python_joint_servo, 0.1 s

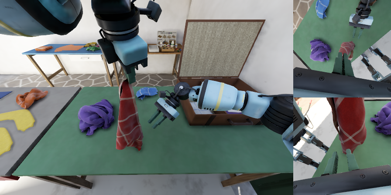R joints 105 33 -98 90 -41 64 -83, 438 -29 973, -43 67 -61, 84 54 0, 24. L joints 140 21 -80 104 104 -101 -154, 418 45 1234, 30 0 -95, -82 -51 -26, 3. Torso joints 454. Base. Head 0 41. Camera 169 0 1377, 75 0 -66, 0 -100 0
right.servo_j([1.834, 0.570, -1.704, 1.564, -0.719, 1.115, -1.453])
right.gripper.move(0.024)
left.servo_j([2.441, 0.362, -1.389, 1.814, 1.820, -1.766, -2.683])
left.gripper.move(0.003)
torso.move(0.454)
base.move(0.000, 0.000, 0.000)
head.move(-0.001, 0.722)

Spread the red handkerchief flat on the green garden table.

right.servo_j([1.819, 0.555, -1.714, 1.594, -0.738, 1.068, -1.431])
right.gripper.move(0.022)
left.gripper.move(0.006)
head.move(-0.001, 0.724)
